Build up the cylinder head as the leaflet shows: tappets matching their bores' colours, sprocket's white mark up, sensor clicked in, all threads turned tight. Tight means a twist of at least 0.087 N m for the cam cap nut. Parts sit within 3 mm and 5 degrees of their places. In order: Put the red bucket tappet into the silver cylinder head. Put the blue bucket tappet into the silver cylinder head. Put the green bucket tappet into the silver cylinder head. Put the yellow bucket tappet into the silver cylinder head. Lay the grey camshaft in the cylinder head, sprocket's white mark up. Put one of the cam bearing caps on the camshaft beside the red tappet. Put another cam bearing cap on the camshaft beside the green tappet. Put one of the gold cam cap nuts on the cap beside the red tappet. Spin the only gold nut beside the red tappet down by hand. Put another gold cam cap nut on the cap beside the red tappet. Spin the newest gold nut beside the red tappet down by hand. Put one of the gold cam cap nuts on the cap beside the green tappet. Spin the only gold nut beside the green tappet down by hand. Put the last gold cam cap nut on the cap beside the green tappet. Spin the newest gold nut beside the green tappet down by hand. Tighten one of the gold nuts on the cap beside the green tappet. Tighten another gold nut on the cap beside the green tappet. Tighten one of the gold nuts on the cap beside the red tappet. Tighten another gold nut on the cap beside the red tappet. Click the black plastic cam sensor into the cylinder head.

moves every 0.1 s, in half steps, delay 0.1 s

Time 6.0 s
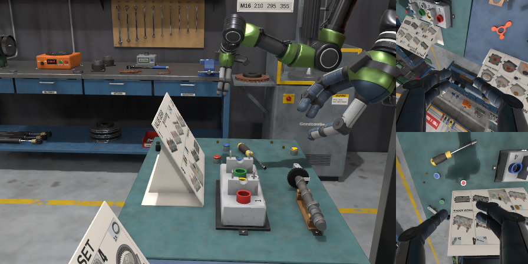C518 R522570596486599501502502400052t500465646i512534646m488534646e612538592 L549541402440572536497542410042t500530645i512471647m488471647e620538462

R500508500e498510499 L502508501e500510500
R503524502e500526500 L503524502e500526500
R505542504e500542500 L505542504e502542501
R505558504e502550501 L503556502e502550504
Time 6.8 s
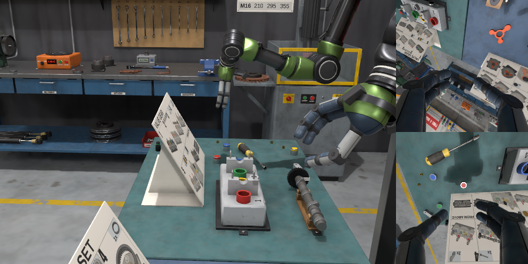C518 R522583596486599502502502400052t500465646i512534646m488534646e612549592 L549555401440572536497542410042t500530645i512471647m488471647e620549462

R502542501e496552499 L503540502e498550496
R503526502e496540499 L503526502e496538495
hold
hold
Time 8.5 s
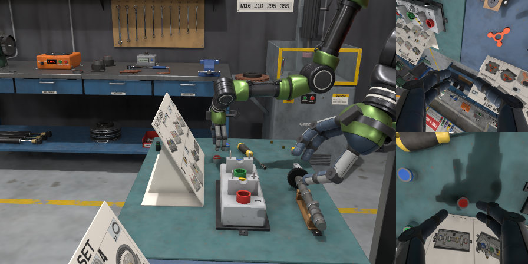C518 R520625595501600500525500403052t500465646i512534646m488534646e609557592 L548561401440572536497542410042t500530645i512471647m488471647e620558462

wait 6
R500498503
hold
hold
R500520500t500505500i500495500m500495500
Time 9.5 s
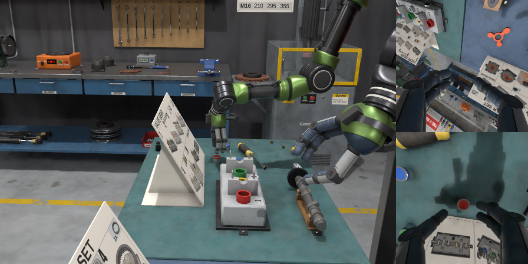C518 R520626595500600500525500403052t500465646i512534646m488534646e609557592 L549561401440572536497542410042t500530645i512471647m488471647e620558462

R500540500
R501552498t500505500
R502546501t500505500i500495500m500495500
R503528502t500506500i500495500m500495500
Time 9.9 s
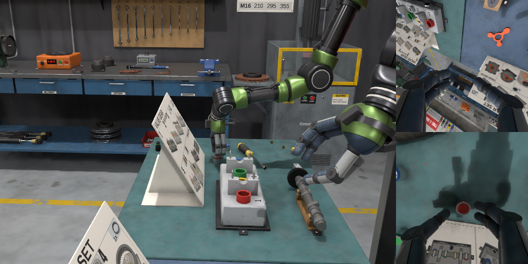C518 R519633595500600500525500403043t500470646i512529647m488529647e607557592 L549561401440572536497542410042t500530645i512471647m488471647e620558462

R503512502t500506500i500495500m500495500
Rt500506500i500495500m500495500
Rt500506500i500495500m500495500
Rt500506500i500495500m500495500
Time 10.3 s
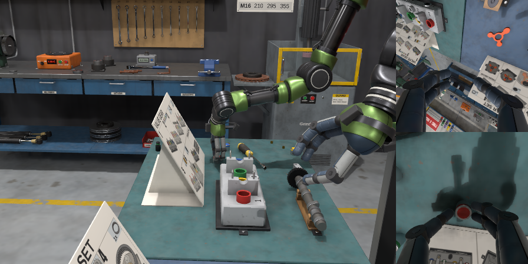C518 R520635595500600500525500403030t500477646i512524646m488524646e606556591 L549561401440572536497542410042t500530645i512471647m488471647e620558462

Rt500506500i500495500m500495500
Rt500501500i500499500m500495500
Rt500504498i500498499m500498499
R502500501t500510496i500493498m500494498
Rt500516493i500488496m500490496
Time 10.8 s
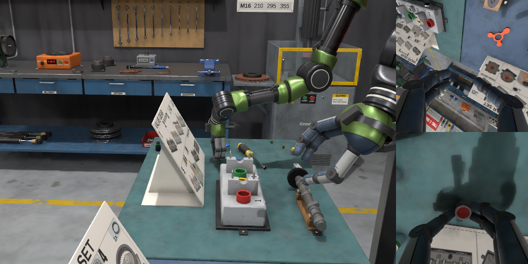C518 R520635595500600500525500403024t500480646i512521647m488520647e606556591 L549561401440572536497542410042t500530645i512471647m488471647e620558462

Rt500517494i500487496m500488496
Rt500515494
hold
Ri500487496m500487496
hold
R503494500502498501500
R504468488502496501500
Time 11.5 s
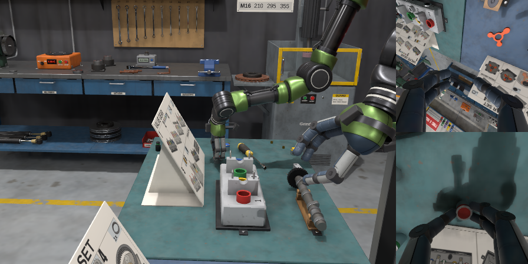C518 R520636595500600500525500403021t500483645i512521646m488520646e606556591 L549561401440572536497542410042t500530645i512471647m488471647e620558462

R506438472500492500500
R506412448500484500500
R509402430500476500500
R510400416500470500500
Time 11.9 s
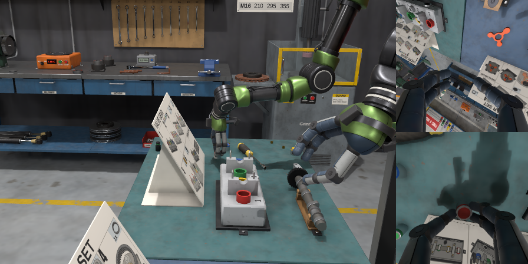C518 R520627591500600500529500404020t500483645i512520646m488520646e609557591 L548561401440572536497542410042t500530645i512471647m488471647e620558462

R512400410498466499500
R512402407498462499500
R513404405498460499500
R513406405500458500500
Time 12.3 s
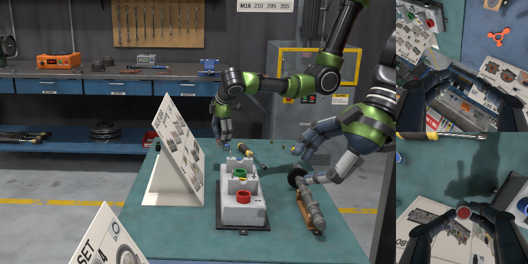C518 R522610575500600500547501412020t500483645i512520646m488519646e612558587 L549561401440572536497542410042t500530645i512471647m488471647e620558462

R512406402500456500500
R513412398500454500500
R514420393498454499500
R514432386498454499500
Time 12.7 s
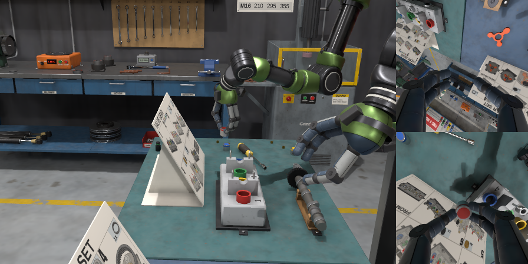C518 R524594558499600501569501428020t500483644i512520646m488519646e611557583 L549561401440572536497542410042t500530645i512471647m488471647e620558462

R516444380498454499500
R515462375498454499500
R518480371500454500500
R516500370500454500500
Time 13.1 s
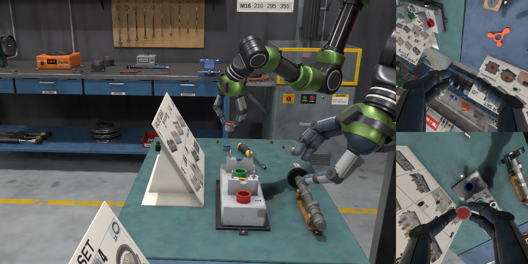C518 R526583537500600501586500450019t500483644i512519646m488519646e609555575 L549561401440572536497542410042t500530645i512471647m488471647e620558462

R516518370500456500500
R517532373497458500500t500513496i500488496
R515542375497460500500
R516552377497462500500
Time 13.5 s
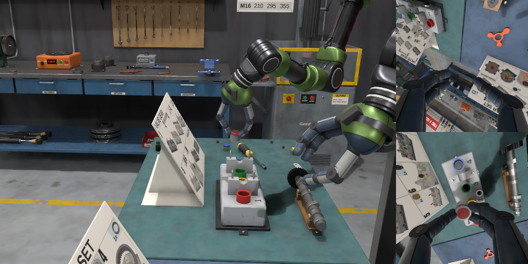C518 R529585514500600501597500474018t500483644i512519646m488518646e607551566 L549561401440572536497542410042t500530645i512471647m488471647e620558462

R515558382497464500500
R515564392497468500500
R512568407497472500500
R509570437497480500500
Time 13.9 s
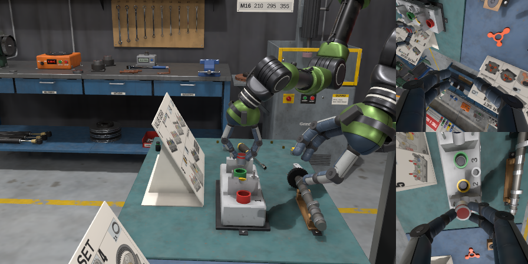C518 R531595492500600501600500497018t500483645i512519646m488518646e605547557 L549561401440572536497542410042t500530645i512471647m488471647e620558462

R505566466497486500500
R504546488
R503522500499498502500
hold
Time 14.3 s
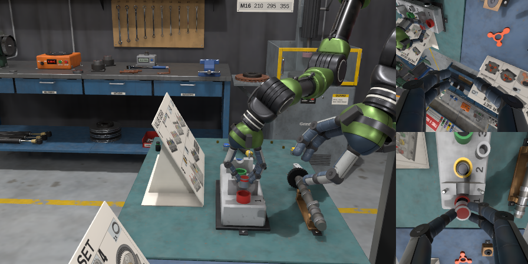C518 R532607483500600501600500507018t500484645i512518646m488518646e604543552 L549562401440572536497542410042t500530645i512471647m488471647e620558462

hold
R502498501
hold
hold
R502502501
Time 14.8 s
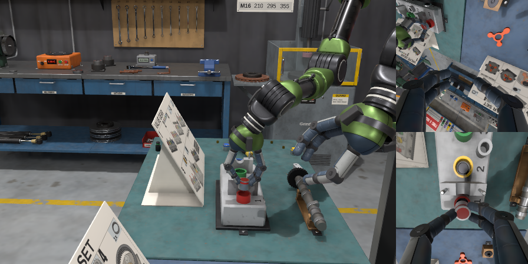C518 R532608483500600500600500507018t500484645i512518646m488518646e604543552 L549561401440572536497542410042t500530645i512471647m488471647e620558462

R502506501
R502510501
R503512502
R503512502
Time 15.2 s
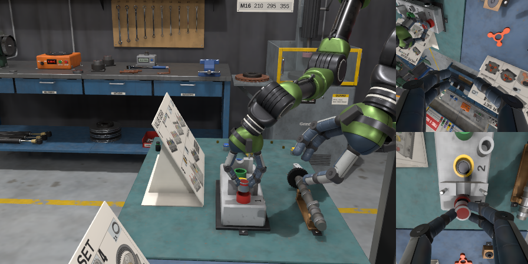C518 R532609483500600500600500507018t500484645i512518646m488518646e604543552 L549561401440572536497542410042t500530645i512471647m488471647e620558462

R503512502
R502512501
R502512501
R502510501
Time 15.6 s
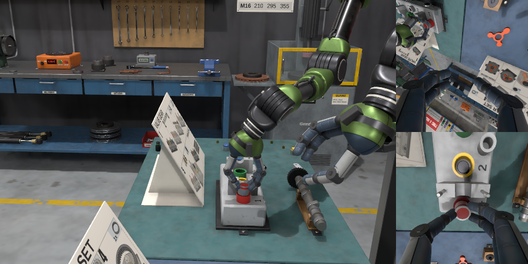C518 R532612483500600500600500507018t500484645i512518646m488518646e603543552 L549561401440572536497542410042t500530645i512471647m488471647e620558462

R503512502
R502516501
R502498501
hold
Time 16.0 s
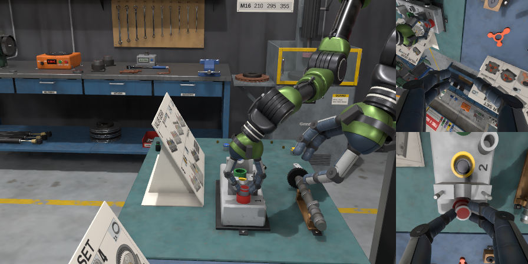C518 R532614483500600500600500507019t500483645i512519646m488518646e603542551 L549561401440572536497542410042t500530645i512471647m488471647e620558462

hold
hold
hold
hold
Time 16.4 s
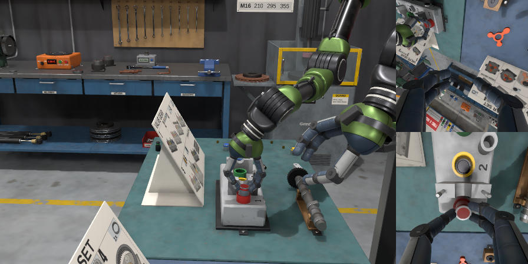C518 R532612483500600500600500507020t500482645i512519646m488519646e603543551 L549561401440572536497542410042t500530645i512471647m488471647e620558462

R500486503498500499500
R502476504
R503476502
hold
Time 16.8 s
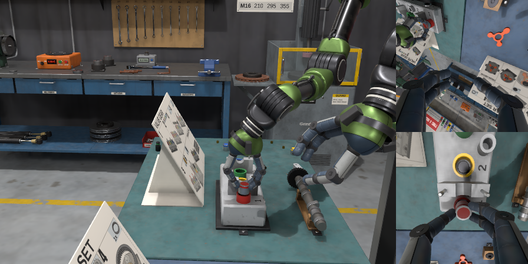C518 R532610483500600500600500507021t500482646i512520646m488519646e603543552 L548562401440572536497543410042t500530645i512471647m488471647e620558462

hold
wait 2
R500500503
R500504503
R500506503
